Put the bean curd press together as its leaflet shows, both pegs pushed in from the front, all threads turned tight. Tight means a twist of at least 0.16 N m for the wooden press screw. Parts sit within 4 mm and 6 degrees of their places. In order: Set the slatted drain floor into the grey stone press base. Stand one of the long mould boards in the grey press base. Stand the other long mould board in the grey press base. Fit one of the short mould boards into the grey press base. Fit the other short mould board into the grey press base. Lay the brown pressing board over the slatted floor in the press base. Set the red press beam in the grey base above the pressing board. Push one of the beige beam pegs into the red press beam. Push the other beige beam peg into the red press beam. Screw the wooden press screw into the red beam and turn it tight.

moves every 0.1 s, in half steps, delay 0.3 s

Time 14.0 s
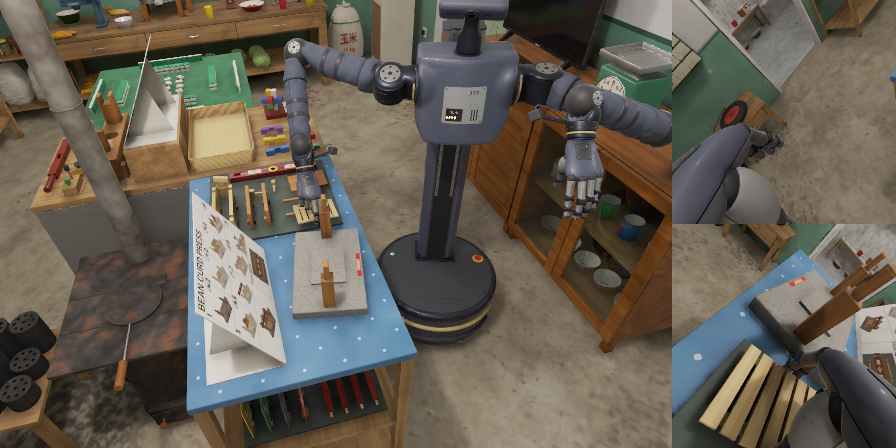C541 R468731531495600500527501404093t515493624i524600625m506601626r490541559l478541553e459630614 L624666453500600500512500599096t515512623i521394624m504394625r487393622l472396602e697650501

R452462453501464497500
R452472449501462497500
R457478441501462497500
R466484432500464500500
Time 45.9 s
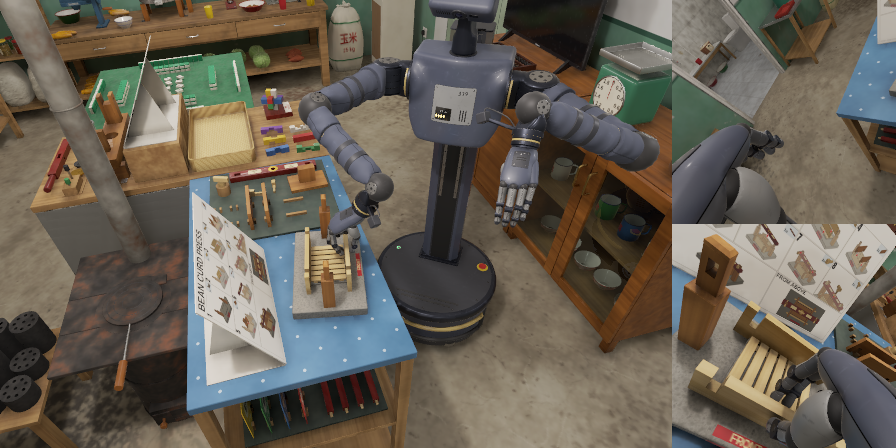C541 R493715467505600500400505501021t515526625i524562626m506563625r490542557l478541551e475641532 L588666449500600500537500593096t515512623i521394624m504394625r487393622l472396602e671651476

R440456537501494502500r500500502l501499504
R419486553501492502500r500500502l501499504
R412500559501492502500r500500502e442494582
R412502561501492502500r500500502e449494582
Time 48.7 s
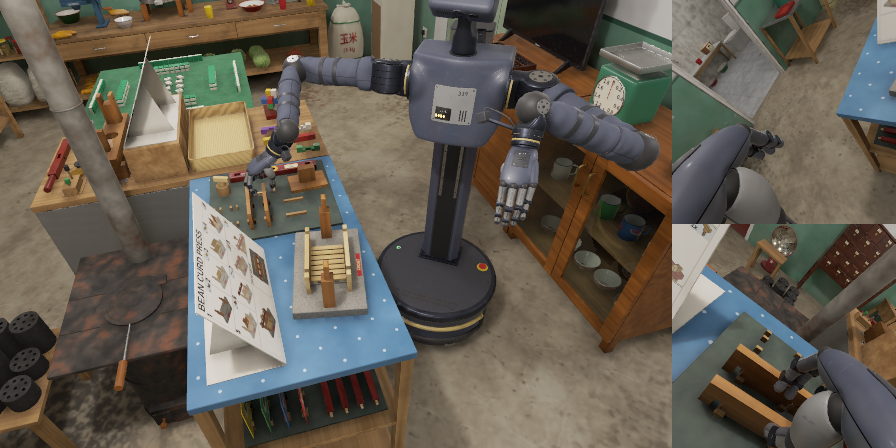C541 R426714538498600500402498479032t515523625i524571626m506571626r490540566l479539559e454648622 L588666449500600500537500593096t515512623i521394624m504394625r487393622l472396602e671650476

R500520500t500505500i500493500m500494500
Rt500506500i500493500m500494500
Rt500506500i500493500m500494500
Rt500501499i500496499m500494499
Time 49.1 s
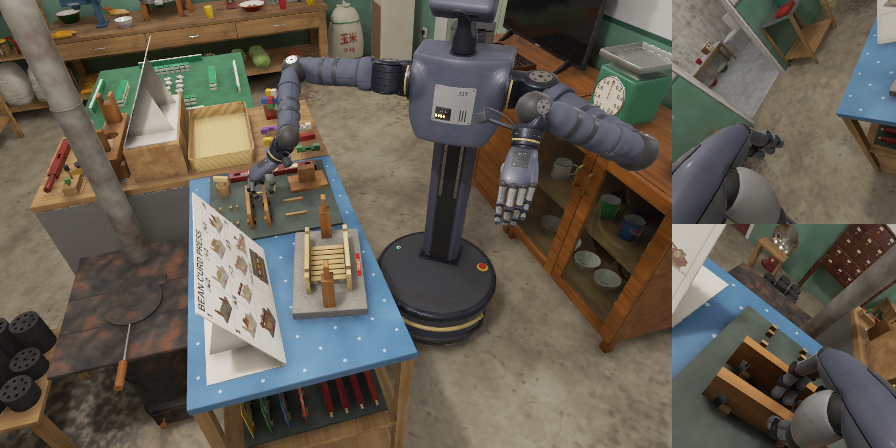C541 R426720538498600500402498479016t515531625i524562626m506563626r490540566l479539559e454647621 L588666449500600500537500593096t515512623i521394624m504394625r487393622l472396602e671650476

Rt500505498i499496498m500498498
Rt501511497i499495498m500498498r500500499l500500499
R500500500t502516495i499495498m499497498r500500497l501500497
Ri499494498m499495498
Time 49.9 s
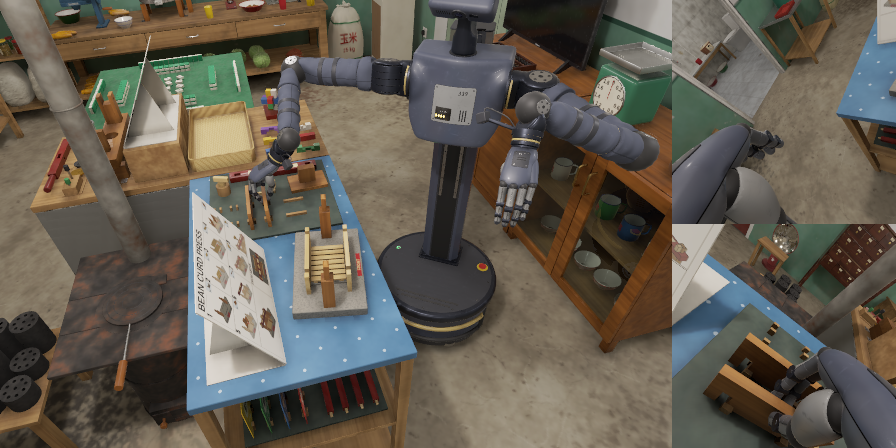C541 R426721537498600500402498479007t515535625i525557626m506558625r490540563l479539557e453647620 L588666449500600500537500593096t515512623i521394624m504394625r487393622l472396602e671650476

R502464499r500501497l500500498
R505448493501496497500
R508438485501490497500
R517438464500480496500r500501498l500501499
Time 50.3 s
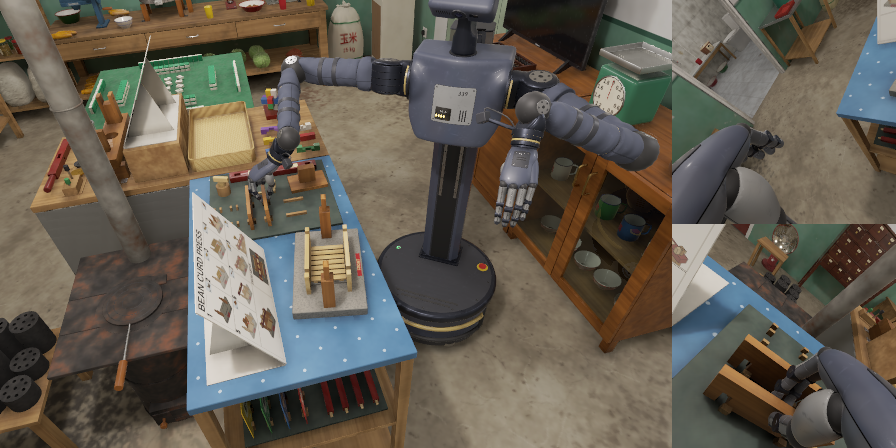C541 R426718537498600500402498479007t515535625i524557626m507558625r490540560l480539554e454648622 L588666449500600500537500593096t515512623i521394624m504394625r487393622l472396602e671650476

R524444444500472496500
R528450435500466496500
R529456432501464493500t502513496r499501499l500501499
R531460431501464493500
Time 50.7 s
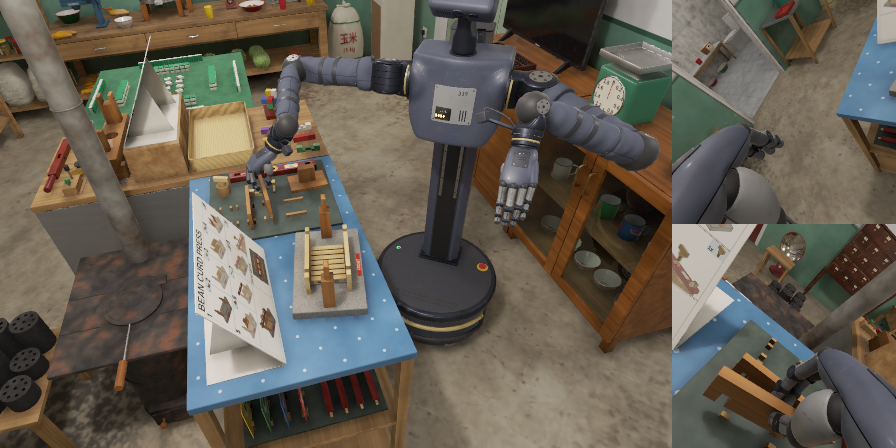C541 R428707533500600500404500471007t515535625i524557626m507558625r490541558l479539553e454647622 L588666449500600500537500593096t515512623i521394624m504394625r487393622l472396602e671650476

R534464432499464494500
R535472431500464496500
R537478430502464495500
R540484431503464494500
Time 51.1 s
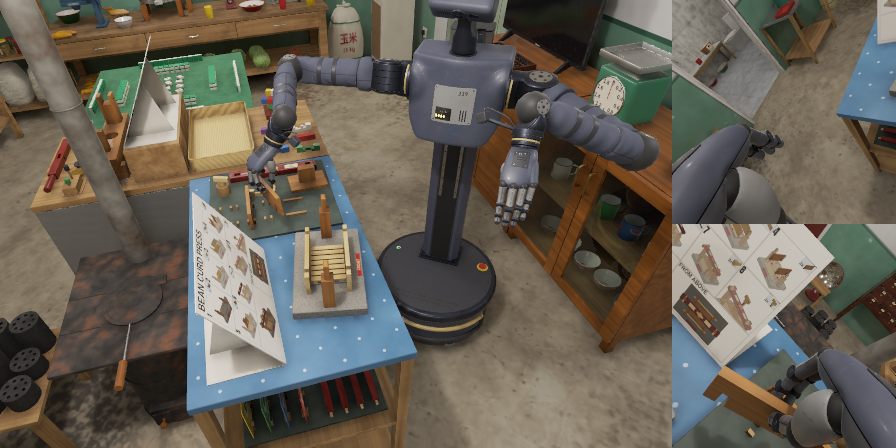C541 R436696517505600501417505444007t515535625i524557626m507558625r490542556l478541551e451642610 L588666449500600500537500593096t515512623i521394624m504394625r487393622l472396602e671650476

R541488432502464495500
R543492432502464495500e500478436
R546496434503464494500e502478433
R550496437503464496500e504486436
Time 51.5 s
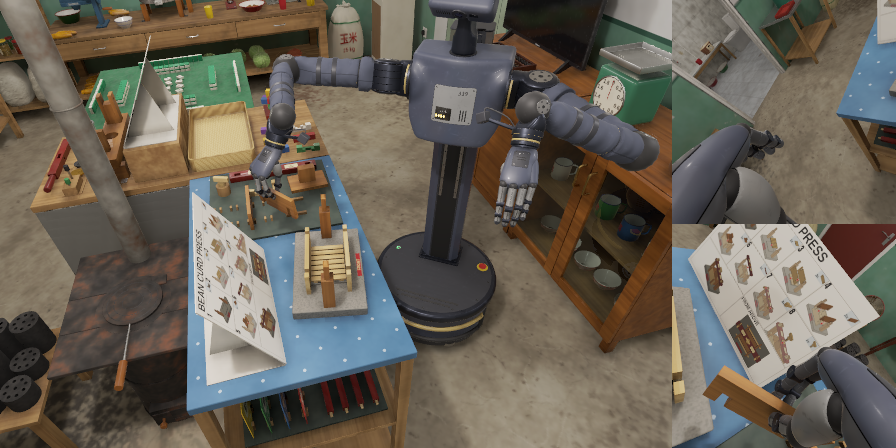C541 R443692503508600505434509426007t515535625i524557626m507558625r490542556l478541551e449639600 L588666449500600500537500593096t515512623i521394624m504394625r487393622l472396602e671650476

R554496441503466496500e507488437
R556496444504466495500e510490438
R561496449504464495500e512492439
R565496451503464496500e515492440
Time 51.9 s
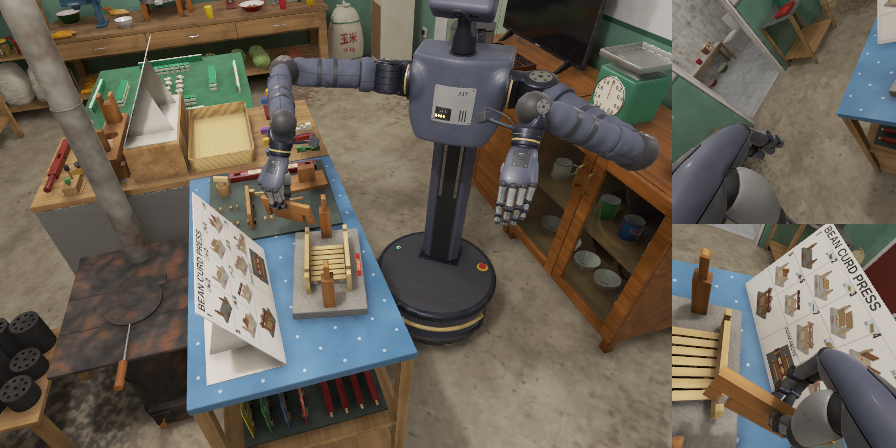C541 R455691487510599510461514409007t515535625i524557626m507558625r490542556l478541551e450634583 L588666449500600500537500593096t515512623i521394624m504394625r487393622l472396602e671650476

R564496454503466496500
R562500460505466497500
R558508464505470497500
R539518475502480499500
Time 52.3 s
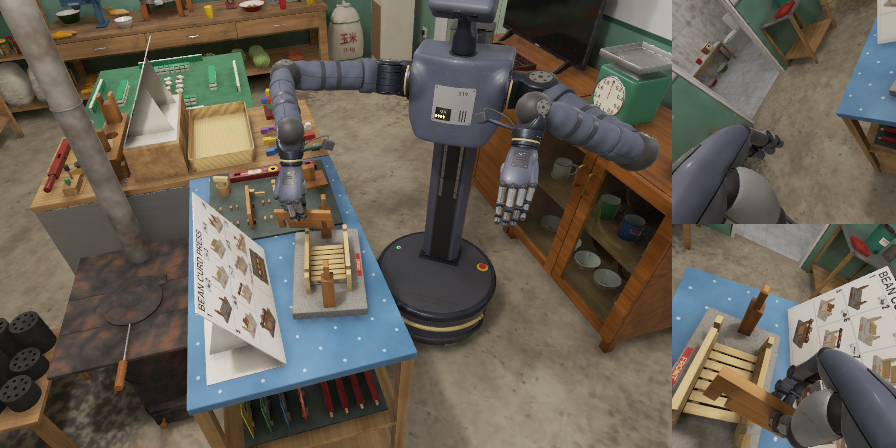C541 R469690476509598516487518402007t515535625i524557626m507558625r490542556l478541551e453633569 L588666449500600500537500593096t515512623i521394624m504394625r487393622l472396602e671651476

R520524487500490500500
R507518496
hold
hold
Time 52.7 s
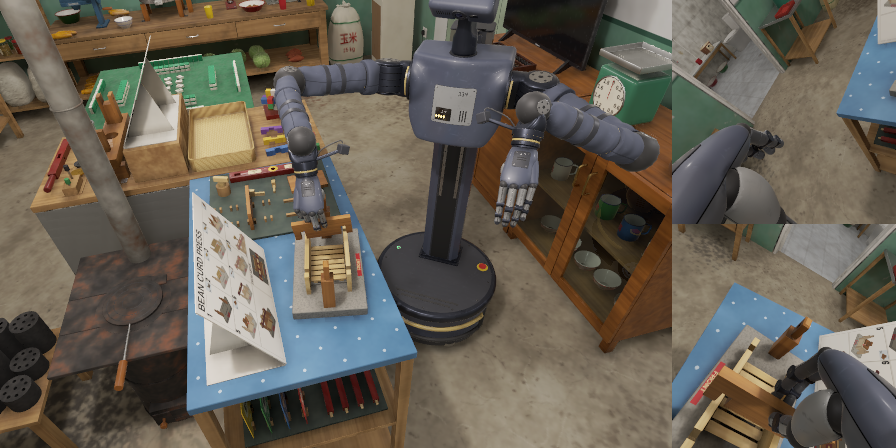C541 R478692469507597521505521402007t515535625i524557626m507558625r490542556l478541551e456634561 L588666449500600500537500593096t515512623i521394624m504394625r487393622l472396602e671651476

hold
R501502502
R499506503502502499500
R499508503
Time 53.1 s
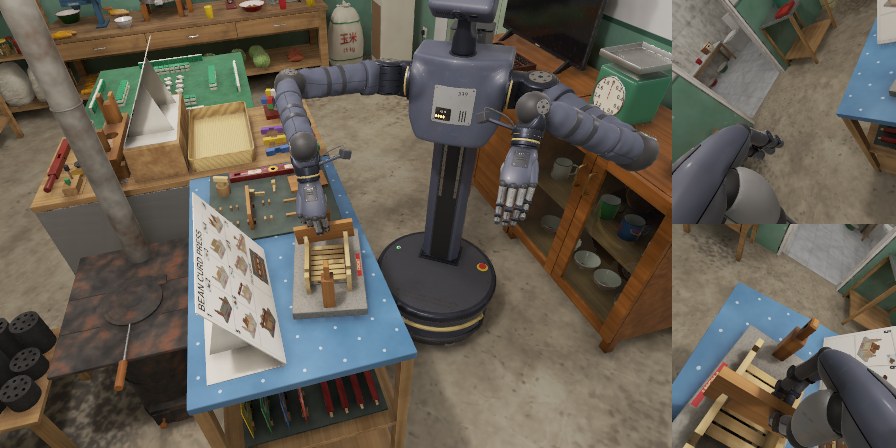C541 R479694469507598521507520402007t515535625i524557626m507558625r490542556l478541551e456635560 L588666449500600500537500593096t515512623i521394624m504394625r487393622l472396602e671651476

R501508502501504502500
R501508502501504502500
R501506502
R500506504
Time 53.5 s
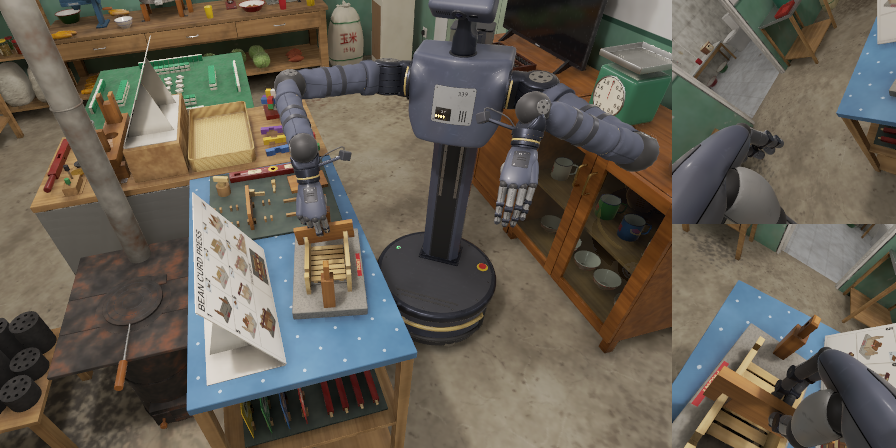C541 R479696469507597522505521402007t515535625i524557626m507558625r490542556l478541551e456636560 L588666449500600500537500593096t515512623i521394624m504394625r487393622l472396602e671651476

R500504509
R499502510
R499502510t503514496m499495498r500501499l500501499
R499504510
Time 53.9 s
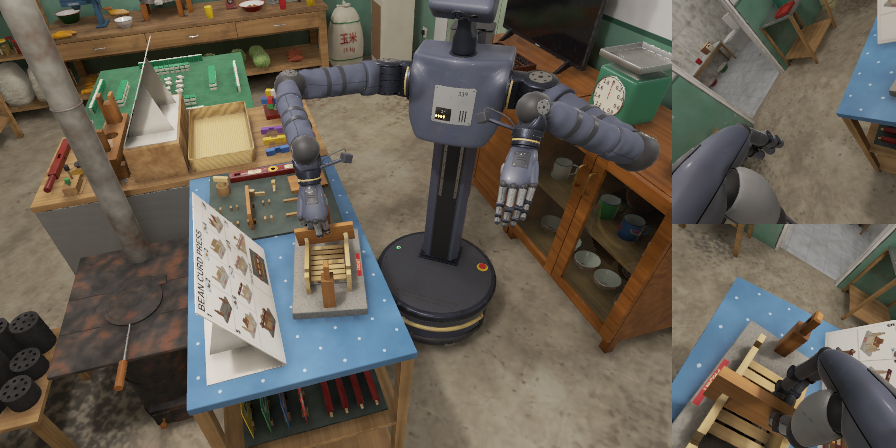C541 R479698470507597522504522402007t515535625i524557626m507558625r490542556l478541551e456636560 L588666449500600500537500593096t515512623i521394624m504394625r487393622l472396602e671651476

R499504510
R499504510
R499502510
hold
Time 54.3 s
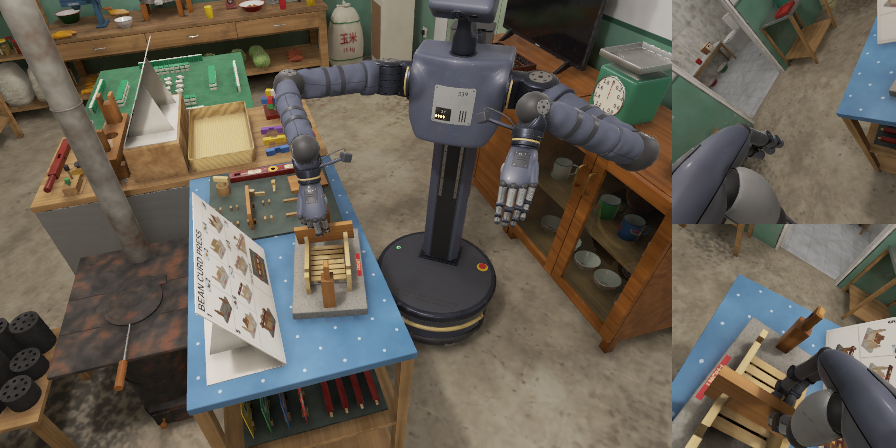C541 R479698472507597522504522402007t515535625i524557626m506558625r490543556l478542551e455636563 L588666449500600500537500593096t515512623i521394624m504394625r487393622l472396602e671651476

hold
R500500500
hold
hold
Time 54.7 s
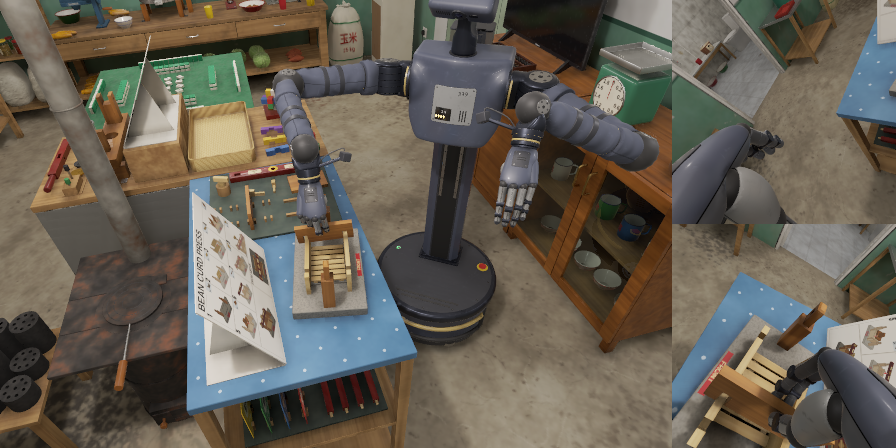C541 R479699473507597522504522402007t515535625i524557626m506558625r490543556l478542551e455637564 L588666449500600500537500593096t515512623i521394624m504394625r487393622l472396602e671651476

R499500503499500503500
R500500504500498504500
R502498508500498504500
R503500510e498492505
R501500511499500503500e498492505
R501500511e498496505
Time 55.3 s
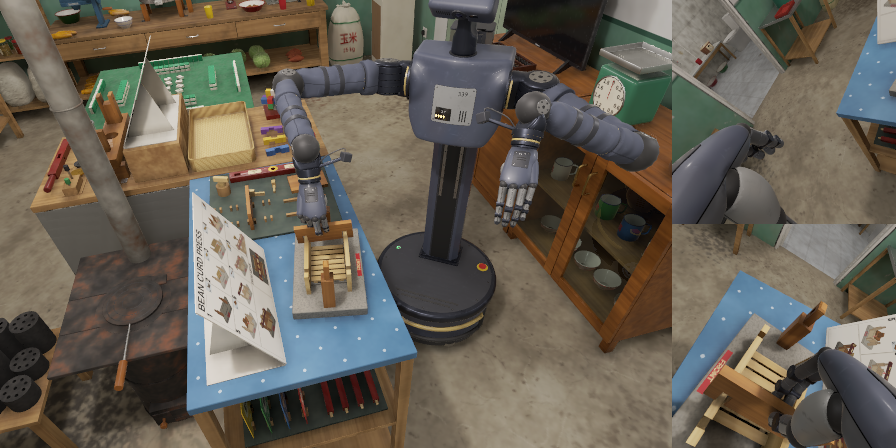C541 R479699474505597522504522402007t515535625i524557626m506558625r490543556l478542551e454636564 L588666449500600500537500593096t515512623i521394624m504394625r487393622l472396602e671651476

R501500511501500502500
R500500509501500502500
R501500511499500503500
R503500510499500503500
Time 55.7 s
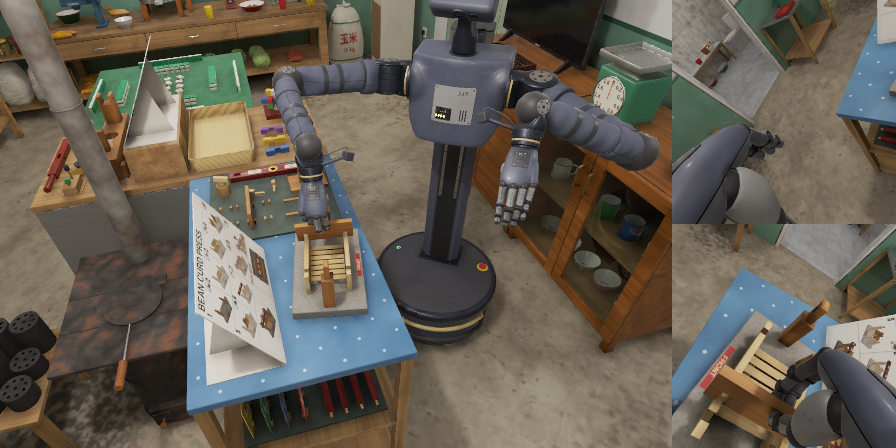C541 R479699476503598522504521402007t515535625i524557626m506558625r490543556l478542551e454635566 L588666449500600500537500593096t515512623i521394624m504394625r487393622l472396602e671651476

R502502508500500504500
R503502505
R503502505501500502500
R503502505501500502500
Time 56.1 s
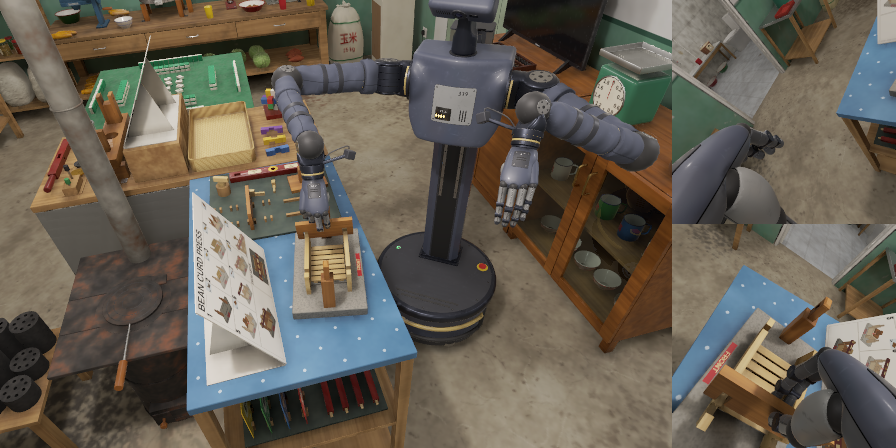C541 R479699478501598521503521402007t515535625i524557626m506558625r490543556l478542551e453635567 L588666449500600500537500593096t515512623i521394624m504394625r487393622l472396602e671651476

hold
hold
hold
R500504509499500503500
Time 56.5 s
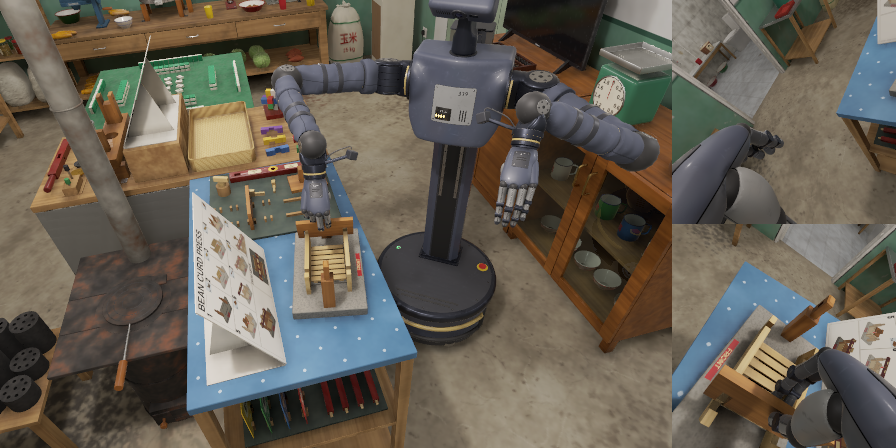C541 R480700479500598522503522402007t515535625i524557626m506558625r490543556l478542551e453635568 L588666449500600500537500593096t515512623i521394624m504394625r487393622l472396602e671651476

R501510515
R500508516
R500506513
R499504510
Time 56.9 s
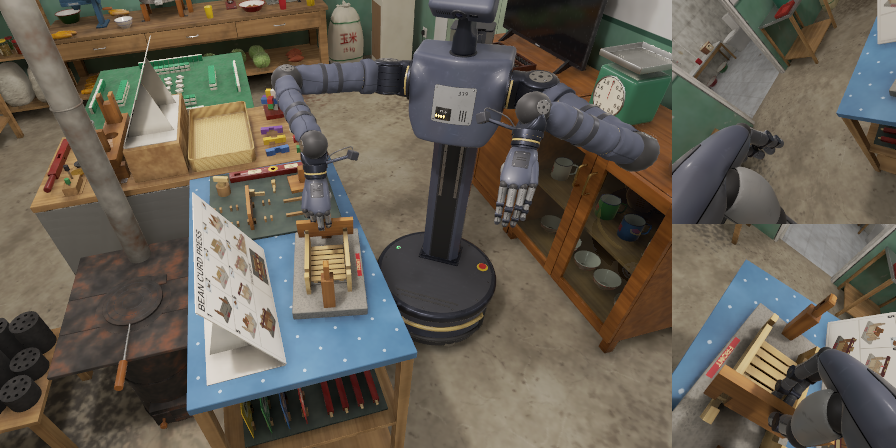C541 R480701481498598522503522402007t515535625i524557626m506558625r490543556l478542551e453635568 L588666449500600500537500593096t515512623i521394624m504394625r487393622l472396602e671651476

R495504507
R497504506
R501504506
R503504505
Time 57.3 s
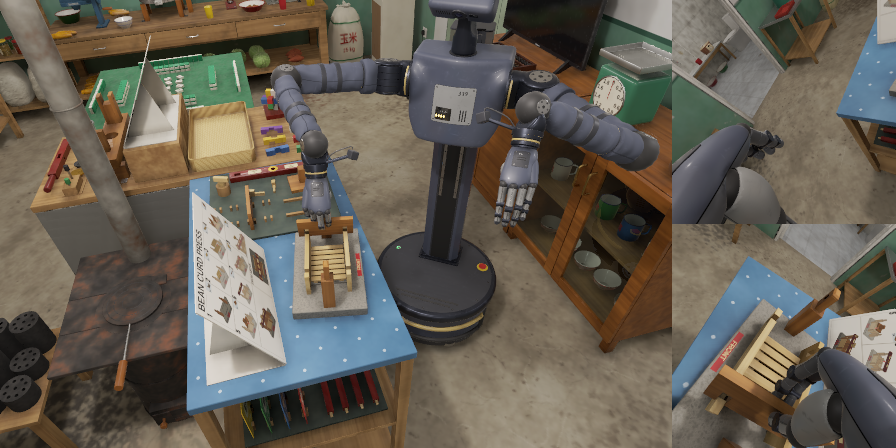C541 R479702483498598521503521402007t515535625i524557626m506558625r490543556l478542551e452636571 L588666449500600500537500593096t515512623i521394624m504394625r487393622l472396602e671651476

R503506505
R504506503t501514495
R504506503
R500510504
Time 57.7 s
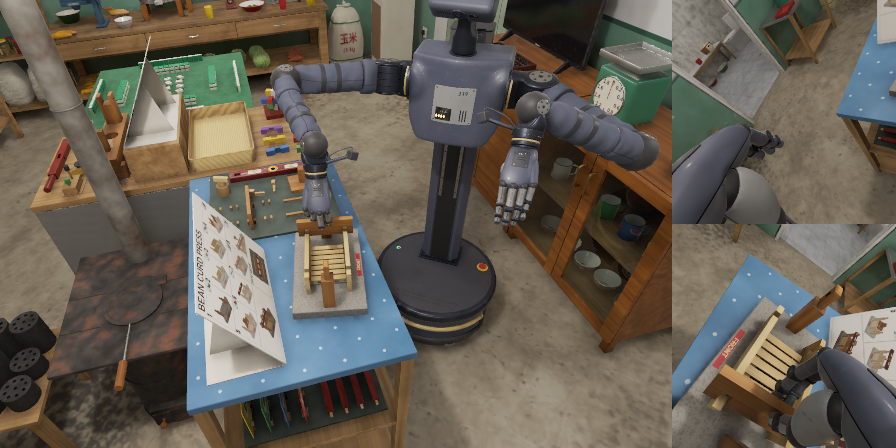C541 R479703484498598521503522402007t515535625i524557626m506558625r490543556l478542551e452636572 L588666449500600500537500593096t515512623i521394624m504394625r487393622l472396602e671651476

R497512504
R498508501
hold
hold
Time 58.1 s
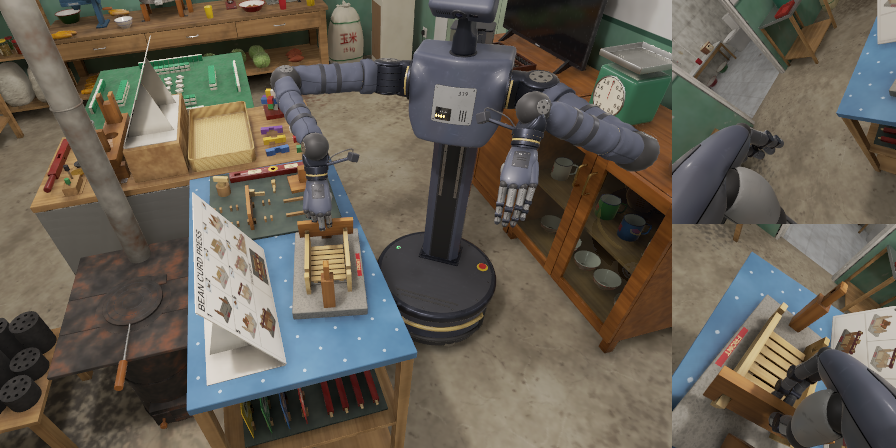C541 R480706485498598522503522402007t514535624i524557626m506558625r490543556l478542551e452637572 L588666449500600500537500593096t515512623i521394624m504394625r487393622l472396602e671651476

hold
R501500502
R501504502498502501500
R500506500
R500504500497500499500
R501502497
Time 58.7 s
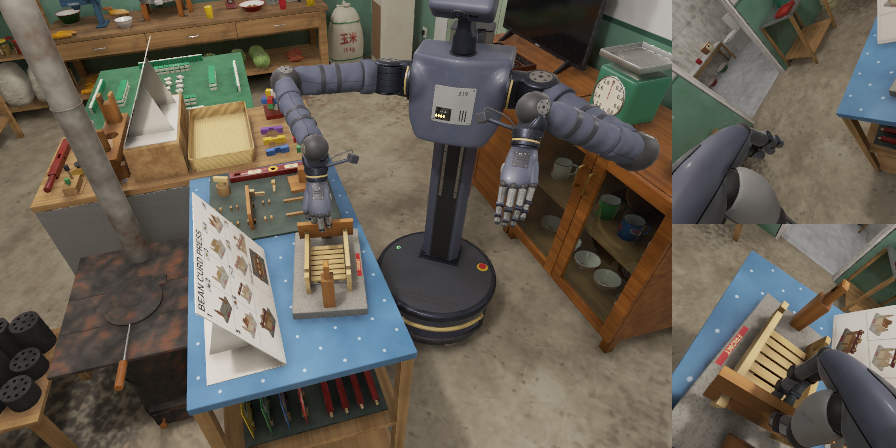C541 R480707485498598521503521402007t514535624i524557626m506558625r490543556l478542551e452638572 L588666449500600500537500593096t515512623i521394624m504394625r487393622l472396602e671651476

R502502495
R502502492
R501500493
R501502497493500499500
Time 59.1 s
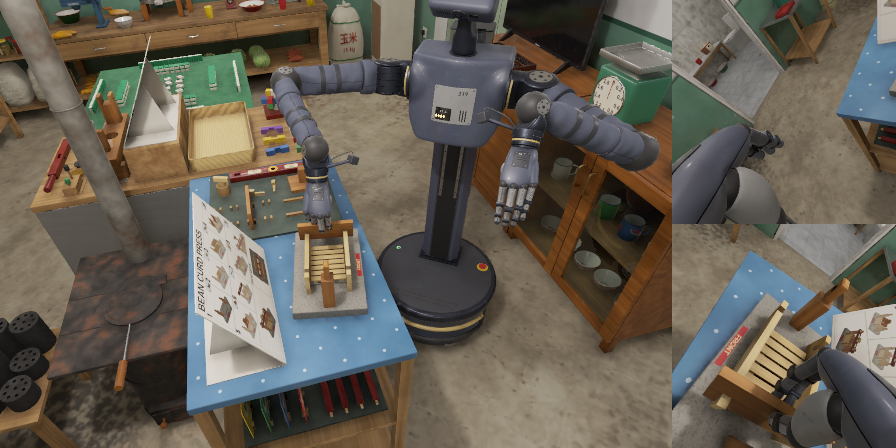C541 R480708485499598520502520402007t514535624i524557626m506558625r490543556l478542551e452638572 L588666449500600500537500593096t515512623i521394624m504394625r487393622l472396602e671651476

R499502503487500500500
R499502507484500500500
R499504507483500498500
R499508507483500498500e494508531
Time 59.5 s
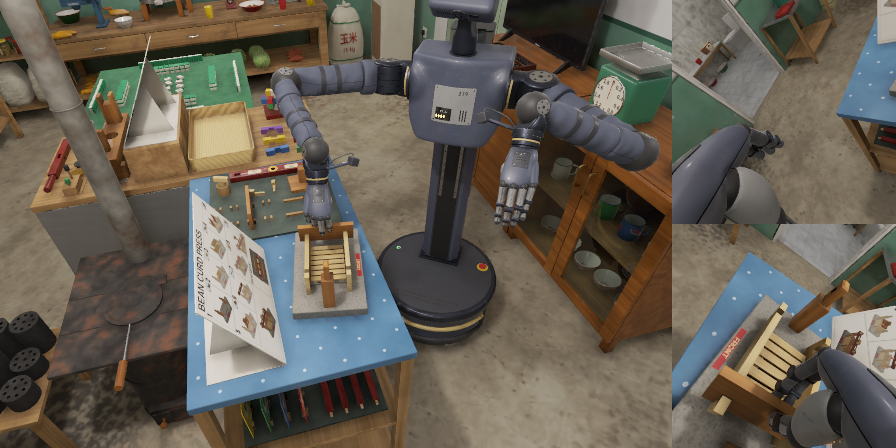C541 R480708483499598518502518402007t514535624i524557626m506558625r490543556l478542551e452639572 L588666449500600500537500593096t515512623i521394624m504394625r487393622l472396602e671651476

R500508509484500500500e495502528
Rt503513496e496506518
R500502504497500499500
hold
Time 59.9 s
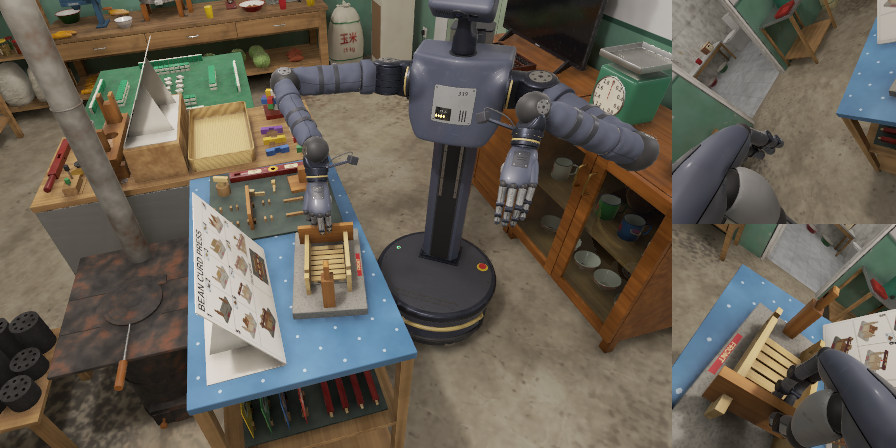C541 R480710485499600504502504400007t514535624i524557626m506558625r490543556l478542551e450641580 L588666449500600500537500593096t515512623i521394624m504394625r487393622l472396602e671650476

hold
R502498504498500501500
R502498508496502500500
R501500511496502500500
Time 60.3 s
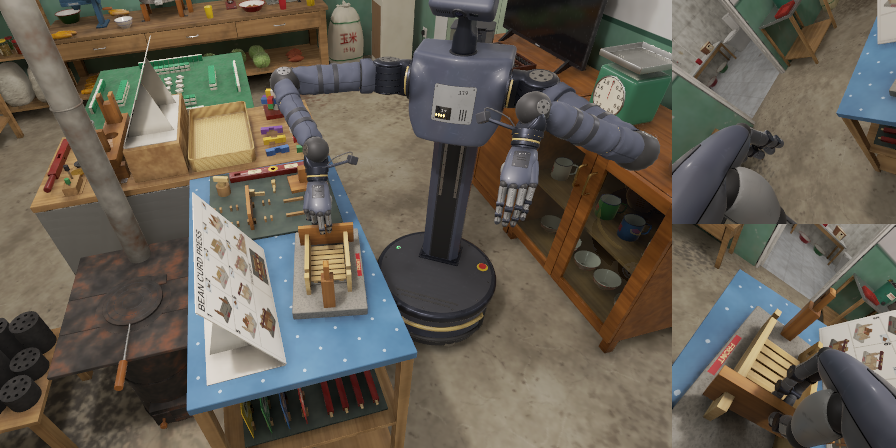C541 R480710485500600501502501400007t515535625i524557626m506558625r490543556l478542551e450642581 L588666449500600500537500593096t515512623i521394624m504394625r487393622l472396602e671650476

R500502509496500500500
R500504504
R500506500
R501508497
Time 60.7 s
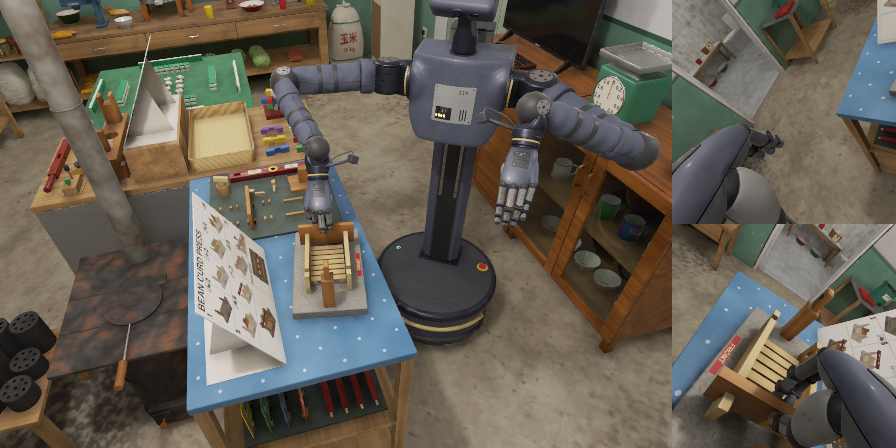C541 R480710486499600499501499400007t515535624i524557626m506558625r490543556l478542551e449642583 L588666449500600500537500593096t515512623i521394624m504394625r487393622l472396602e671650476

R502512499
R500514500
R500514500
R501512497
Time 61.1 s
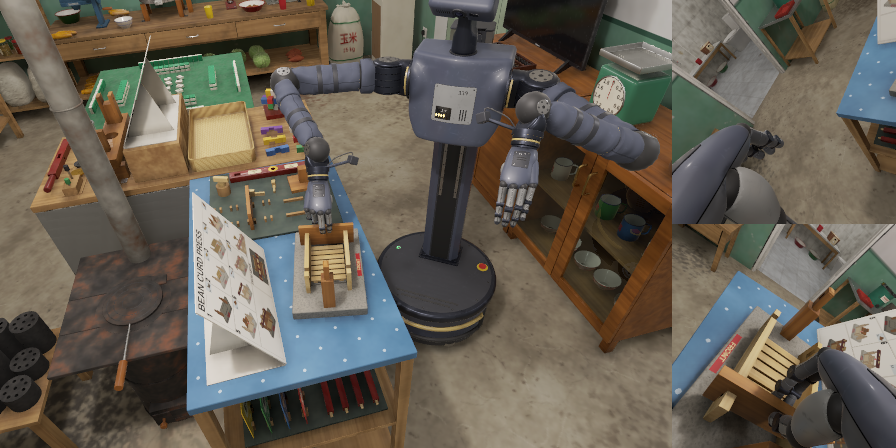C541 R480712486499600497502497400007t515535625i524557626m506558625r490543556l478542551e449643584 L588666449500600500537500593096t515512623i521394624m504394625r487393622l472396602e671650476

R501508497
R499506498
R500506500
R502504499
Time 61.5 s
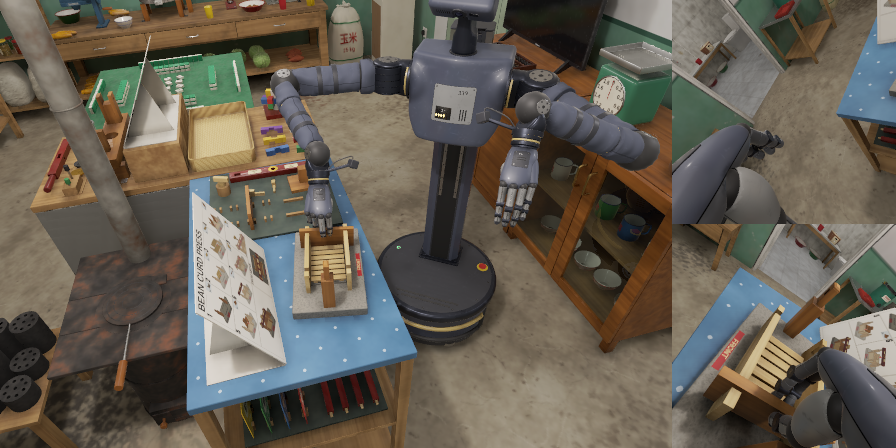C541 R480715486499600497502497400007t515535625i524557626m506558625r490543556l478542551e449644583 L588666449500600500537500593096t515512623i521394624m504394625r487393622l472396602e671650476

hold
hold
R500502500t502510497i499494498m500496498
Rt501503499i499498499m500499499
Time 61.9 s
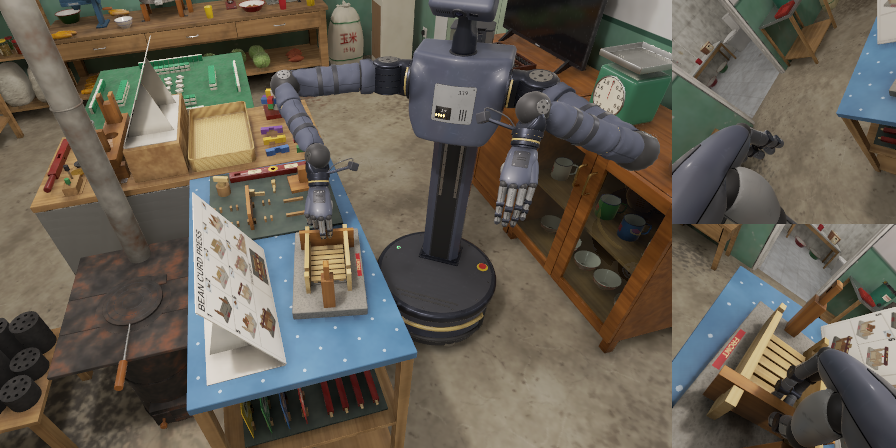C541 R480716486499600497502497400007t515535625i524557626m506558625r490543556l478542551e449645582 L588666449500600500537500593096t515512623i521394624m504394625r487393622l472396602e671650476

Rt500499500i500501500m500501500
Rt500498500i500502500m500502500
R500498500t500497500i500504500m500504500
R501494502t500496500i500505500m500505500
R501482502t501488499i500512500m500512500r500499504l501498504
R500470500i500511500m500510500r500499503l500499503e500484504
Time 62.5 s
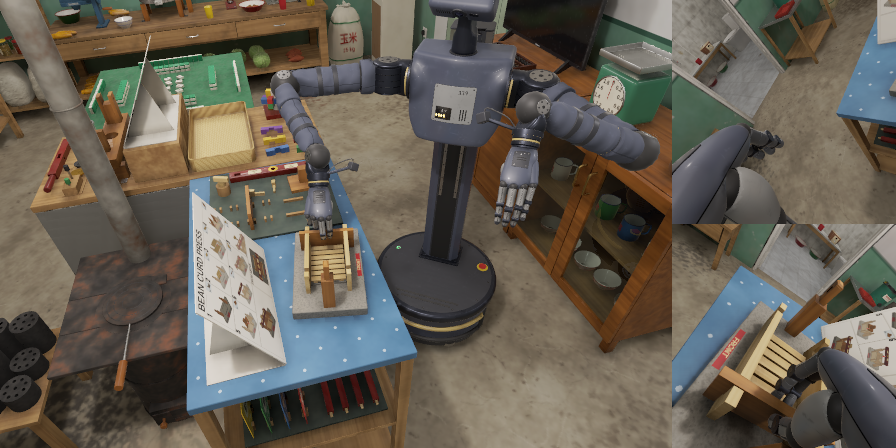C541 R480716486499600498502498400012t514532625i524559626m506560625r490543556l478542551e449645582 L588666449500600500537500593096t515512623i521394624m504394625r487393622l472396602e671650476

R500458500r500498507l501498506e499478507
R500446504t500492500r500499504l500499502
R498450508t500493500l501498503
R498462508r500500502l501499503
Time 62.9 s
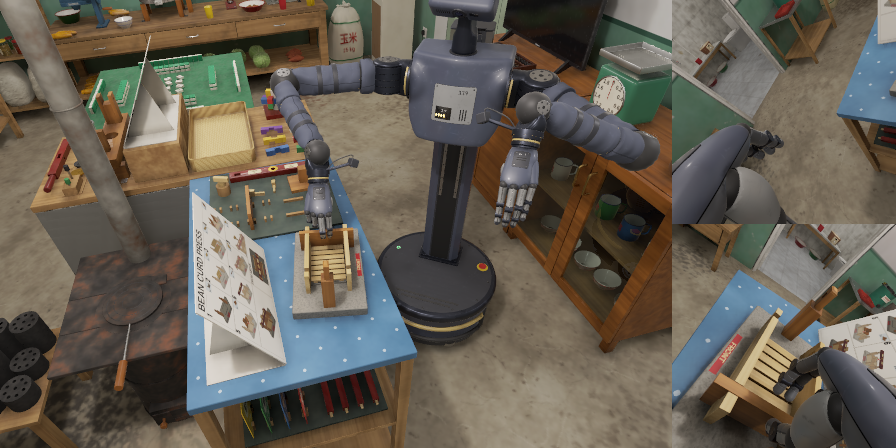C541 R480712485499600498502498400029t515526624i524570626m506570625r490542559l478540553e449643583 L588666448500600500537500593096t515512623i521394624m504394625r487393622l472396602e671650476

R498480505t500494500r500500502
Rt499496501r500500502
R501500502r500500502
Rl500501501
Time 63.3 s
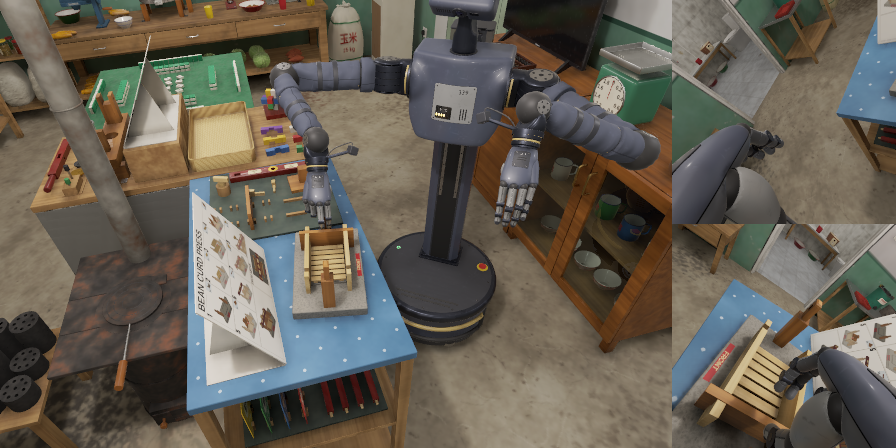C541 R480702486499600497502497400035t515522624i524571626m506571625r490541563l479538558e449640584 L588666449500600500537500593096t515512623i521394624m504394625r487393622l472396602e671650476

Rt500499500
Rt500499500e499516503
R500500500t500499500e497532504
Rt501500500e497534504
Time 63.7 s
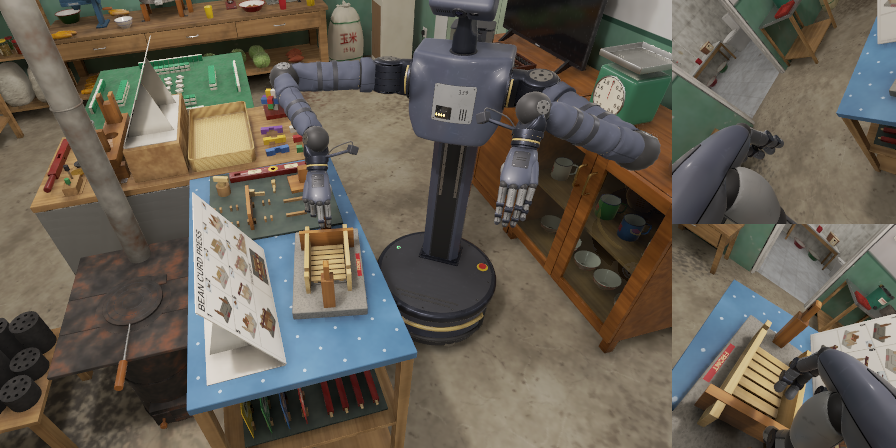C541 R480702486499600498502498400037t515520625i524571626m506571625r490541565l479539559e449639585 L588666449500600500537500593096t515512623i521394624m504394625r487393622l472396602e671650476

Rt500501500e500534504 Le500504500
Re502538504
Rt500501500e502536504
Rt500502500e502534504
